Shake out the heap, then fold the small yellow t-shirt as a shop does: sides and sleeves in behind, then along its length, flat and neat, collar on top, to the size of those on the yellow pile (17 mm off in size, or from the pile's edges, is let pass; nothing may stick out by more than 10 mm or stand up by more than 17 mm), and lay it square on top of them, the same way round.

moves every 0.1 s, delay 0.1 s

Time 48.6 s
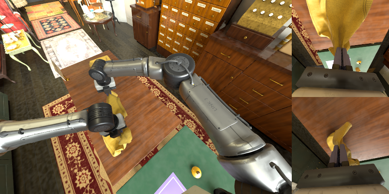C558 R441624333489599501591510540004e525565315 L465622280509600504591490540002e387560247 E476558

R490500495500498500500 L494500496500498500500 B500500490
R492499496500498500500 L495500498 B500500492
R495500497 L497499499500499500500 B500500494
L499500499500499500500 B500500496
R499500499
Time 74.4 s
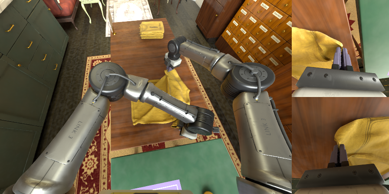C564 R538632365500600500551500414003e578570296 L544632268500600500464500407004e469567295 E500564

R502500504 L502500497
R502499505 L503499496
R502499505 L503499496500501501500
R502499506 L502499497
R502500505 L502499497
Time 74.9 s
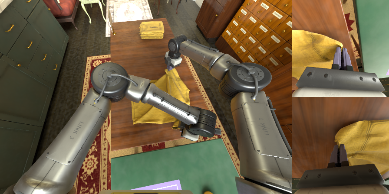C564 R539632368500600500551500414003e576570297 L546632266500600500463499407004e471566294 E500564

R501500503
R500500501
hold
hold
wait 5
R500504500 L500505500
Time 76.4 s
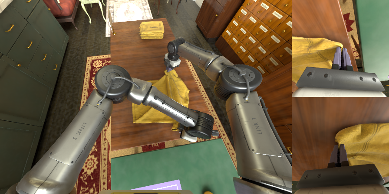C564 R539639369500600500551500414003e573574297 L546639266500600500464500407004e472570294 E500564

R499515501 L499515498
R499512500 L500512499
R500507501 L500507499
L500502500
hold
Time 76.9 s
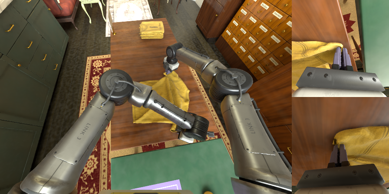C564 R539644370500600500551500414003e571577297 L545644265500600501464501407004e473573293 E500564

hold
R500500499500500500532 L500500500500500500531
hold
R500500500
hold
hold
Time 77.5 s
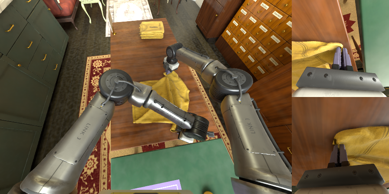C564 R539643369500600500551500414010e572577297 L545644265500600501464501407011e473573293 E500564

hold
hold
hold
hold
R499500501 L499500498
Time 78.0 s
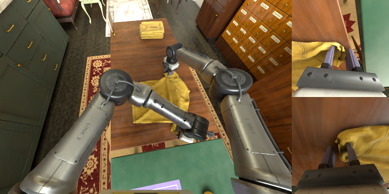C564 R539644369500600500551500414035e572577297 L545644265500600501464501407035e473573293 E500564

R498500504 L498500495
R496500506 L497500493
R496500506 L497500492
R496500506 L497500492
R497500506 L497500492
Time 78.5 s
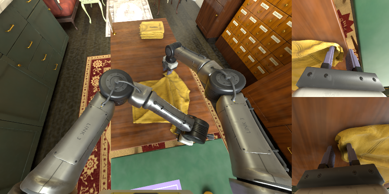C564 R537644372500600500551500414036e566579298 L544644262500600501464501407035e473573293 E500564

R497498505 L498498494
R498496503 L499496496
R500492502 L500492497
R500489502 L500489497
R500485501 L500486498
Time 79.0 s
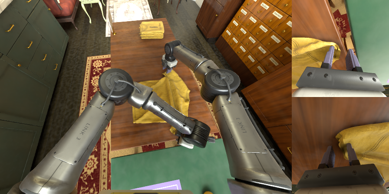C564 R536641374500600500551500414035e564578298 L543641259500600501464501407035e473571293 E500564

R499483501 L499484498
R500482501 L499482498
R499481501 L499480498e499486500
R499482500500501500500 L497482498500499500500e496485501
R499483500e502486500 L496483499500497500500
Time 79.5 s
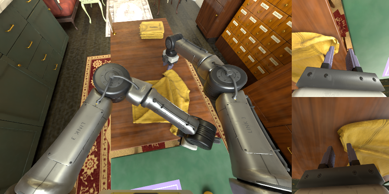C564 R536631374500600500551500414035e565573298 L543631258500600501464501407035e472565294 E500564

R499485499500502500500e503487500 L493485500500495500500
R497484499500503500500 L490485501500494500500
R497487498500504500500 L485486502500494500500
R496485498500503500500 L481486503500494500500
R495486497500503500500 L477486504500493500500
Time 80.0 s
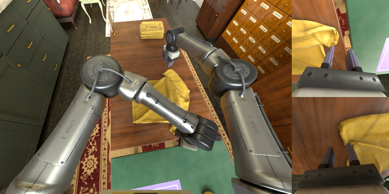C564 R535624373500600500546500411035e566567298 L537624259501600501474501404035e466560295 E500564

R494486497500503500500 L474486504499493500500
R494487497500503500500 L470487505499494501500
R493488496500503500500 L467488506500494501500
R492489495500503500500 L464488507500493500500
R492489495500503500500 L461489507500493500500
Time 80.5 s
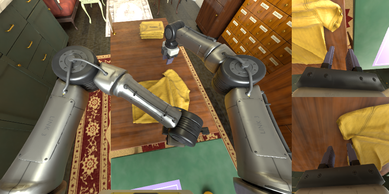C564 R531617371500600501542500409035e567563298 L521617262500600501485501401035e449555298 E500564

R492489495500503501500 L457490508500494500500
R491490494500503501500 L455491509500494501500
R490491493499503500500 L452491510500494501500e447490495
R489492493499503500500 L449492511500493500500e443491490
R489493493500503500500 L449493511500494500500
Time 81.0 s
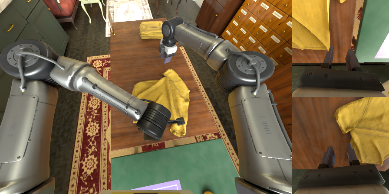C564 R526612368500600500537500407035e568560298 L497612267501600501497501400035e423551297 E500564

R490495493500503500500 L450495511500494501500
R492496493500503500500 L456496509499495501500
R493498494 L463497508499496500500
R494498495500501500500 L470498507500497500500
R495499497500501500500 L477499506
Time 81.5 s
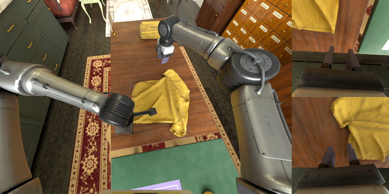C564 R522610365500600501533501406035e568558297 L476610272501600500505500400035e397551288 E500564

R497499498 L486499504500498501500
hold
hold
hold
L500500500
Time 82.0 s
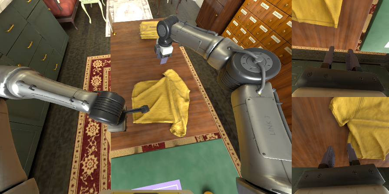C564 R521610365500600501532501405035e568558297 L473610273500600500507500400035e393551286 E500564

R500500500500500500510 L500501500500500500510
R497502498500498500500e498498501 L500502501
R493503495500495500500e499498500 L502503501
R488505492500492500500e498498500 L503505502
R485507490500489500500 L504507502
R481509487500486500500 L504509503
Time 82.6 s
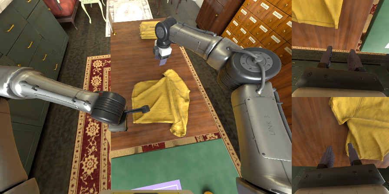C564 R518612362500600501540501408046e567558297 L473612273500600500507500400045e394553287 E500564

R479511485500484500500 L505511504500499500500
R477511484500484500500 L505511504
R477511484500483500500 L506511504
R476511484500483500500 L506511504501499500500
R477511484499483500500 L505511504
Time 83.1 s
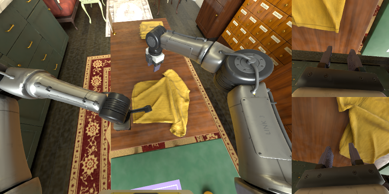C564 R507617355500600501564501423045e565560298 L476617275500600500508500400045e397557290 E500564

R477511484499484500500 L505510504
R477510485500484500500e488501501 L505510504500499499500
R477510484500483500500 L506511504
R477510485500483500500 L506511504e507504504
R477511484500483500500 L506511503
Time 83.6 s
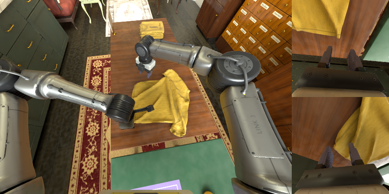C564 R495623347500600500584500445045e559562299 L479623277500600501510501400045e400560291 E500564

R477511485500484500500 L505510504500499500500
R477512484500484500500 L505511504
R477510484500484500500 L505510504
R480509486500485500500 L505509503
R484508489500488500500 L504508503500499500500
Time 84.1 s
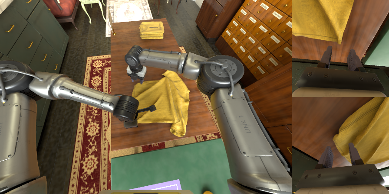C564 R483629339500600500596500472045e552566299 L482629279500600500510500401045e403564293 E500564

R488506492500491500500 L503506502
R491504494500494500500 L502504502
hold
R499501499500499500500
hold
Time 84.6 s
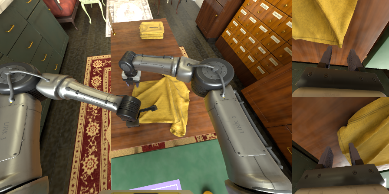C564 R478631336500600500599500484045e549568299 L483631280500600500511500401045e404565294 E500564

hold
R500503500 L501503500
R500507500 L501507500
R500512500 L502513500
R500516499 L502517500
R499519499 L503519500
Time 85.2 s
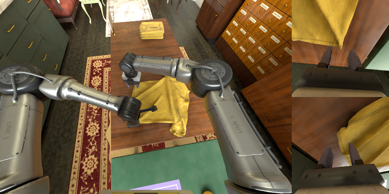C564 R478635336500600500599500484045e549570299 L483635280500600500511500401045e406569294 E500564

R499520500e497508499 L503519500
R499520499 L503519501
R500518499 L503518501
R500514500 L502514500
R500510500 L501510500
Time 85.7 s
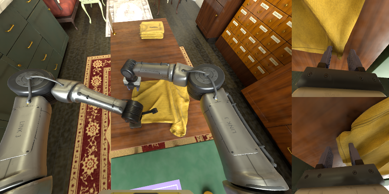C564 R478644335500600500599500484045e547575298 L485644280500600500511500401045e408575295 E500564

R500505500 L500506500
hold
hold
hold
R500502499500500501460 L500502500499500500460
R500502499500500501460 L500502500499500500460
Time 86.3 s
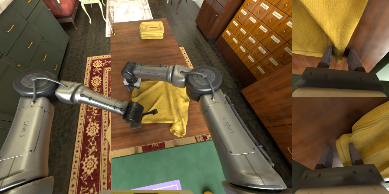C564 R478645335501600500599499484046e547575298 L485645280500600501511501401045e408576295 E500564

R500502499500500501460 L500502500499500500460
R500502499500500501460
L500502498499500500465
hold
hold
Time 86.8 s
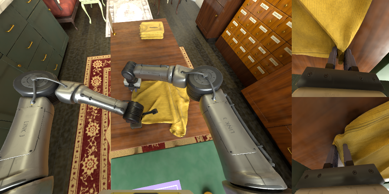C564 R478645335500600501599500483009e548575298 L485645281500600501511501401013e408576295 E500564

R500503499499500500500
R500503499
hold
hold
hold
R500498499501499500500 L500498498
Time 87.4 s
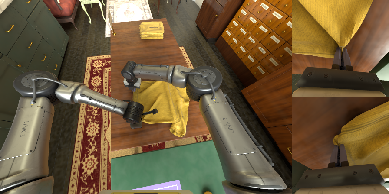C564 R478645335500600500599500483003e547575298 L485645281500600500511500401003e408576295 E500564

R500494500 L499493499500501500500e501493500
R500487502503498500500 L499486501500502500500e499487500
R500480505504498500500 L498481503500502500500
R499477507505497500500 L497478505500503500500
R499479507505497500500 L495479505499503500500
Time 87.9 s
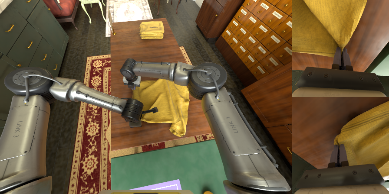C564 R478638337500600506599501487003e549571299 L484638282500600500508500400003e407570294 E500564

R499480507505497499500 L494479506499504500500
R499480509506497499500 L492481507500504500500
R498481511507497499500e498485499 L491481509500504500500
R498482512507497500500e499486499 L488482510500504500500
R499483512506497499500e497487499 L486482511500504500500
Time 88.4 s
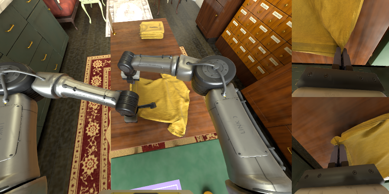C564 R477628342501599516600500492003e548563298 L480628286500600500502500400003e401563292 E500564

R499484513506497499500 L486483512500504500500
R499488511505497500500 L488487510500504500500
R499491509504498500500 L491492507
hold
L499499501
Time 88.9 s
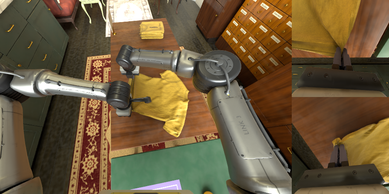C564 R477622346501597524600500496003e547560298 L475622290500600500497500400003e395559289 E500564

hold
hold
R500500501
hold
L500500500
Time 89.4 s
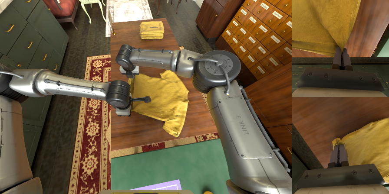C564 R477622347501597524600500496003e547560298 L475622290500600500497500400003e395559289 E500564

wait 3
R499503500 L498503500
R497507501499500500500 L497506500
R495512501498500500500 L494511500500501500500
R493514501497500500500 L493514500
R492516501497500500500 L493517499
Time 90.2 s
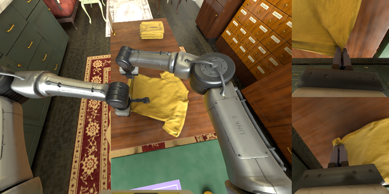C564 R476626347501598522600500496003e546562298 L473625290500600500496500400003e394561288 E500564

R493517501496500500500 L494517500e498506499
R495517501496500500500 L494517500e499506499
R496517501497499501500 L496517501e497510499
R497518501497499501500 L496518500e498512499
R497517500496500500500 L497518500
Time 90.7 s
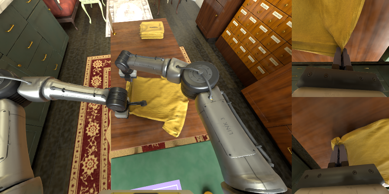C564 R473635347500599514600500496003e540571298 L470634290500600500496500400003e392566287 E500564

R497517500496500500500e488509498 L497517501
R498517500497500500500e491510498 L498518501
R499513500498500500500 L499514501
R500510499498500500500 L500511500
R500505500
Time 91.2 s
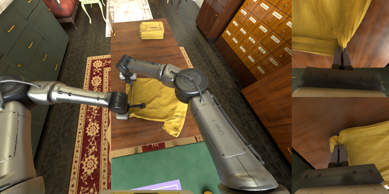C564 R472643347500600509600500496003e536577297 L469643291500600500496500400003e392571288 E500564

hold
hold
L500500500
hold
R500500500500500500532 L500500500500500501532
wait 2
